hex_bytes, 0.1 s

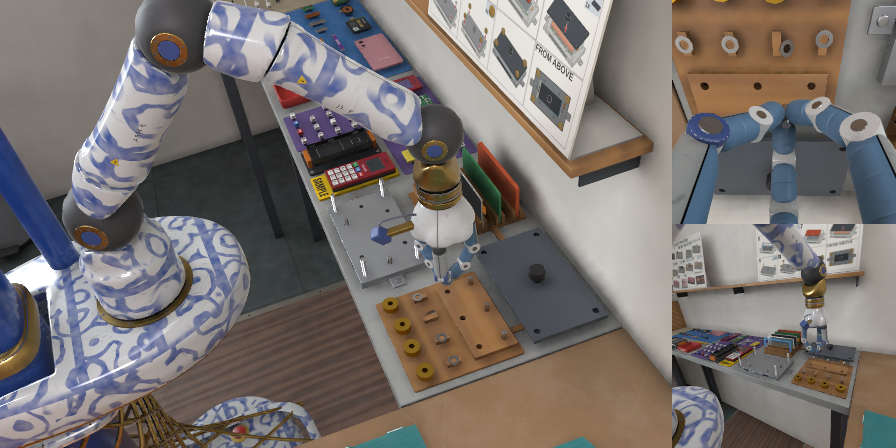R 39 756 679, 1 100 -2, 24 2 97, 3, tips 0 -8 146, 9 5 146, -8 5 146. Base. Camera 1695, -12 68 73, 99 17 0

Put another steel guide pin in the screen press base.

8AD8F47F1800800800FFF800800800800800800800800800800800800
